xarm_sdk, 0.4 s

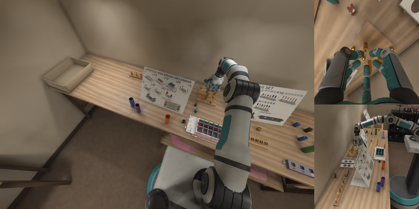R 782 23 942, 0 0 -100, 96 -28 0, 34, tips 0 -24 146, 24 -8 146, 15 20 146, -14 20 147, -24 -7 147. Base. Camera 10 213 1676, 52 20 -83, 36 -93 0
arm.set_servo_cartesian([782.2, 23.4, 941.6, -179.8, 0.0, 73.7])
arm.set_gripper_position(180)
arm.move_thumb(0.0, -24.5, 146.1)
arm.move_index(23.6, -7.9, 146.4)
arm.move_middle(15.2, 19.7, 146.3)
arm.move_ring(-14.3, 20.5, 146.7)
arm.move_little(-23.7, -7.4, 146.5)
base.move(0.0, 0.0, 0.0)

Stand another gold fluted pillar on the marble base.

arm.set_servo_cartesian([779.4, 22.1, 880.5, -179.8, 0.0, 73.7])
arm.set_gripper_position(182)
arm.move_thumb(0.0, -24.6, 146.3)
arm.move_index(23.4, -8.6, 146.5)
arm.move_middle(16.0, 20.1, 146.3)
arm.move_ring(-14.0, 20.3, 146.5)
arm.move_little(-23.7, -7.4, 146.4)
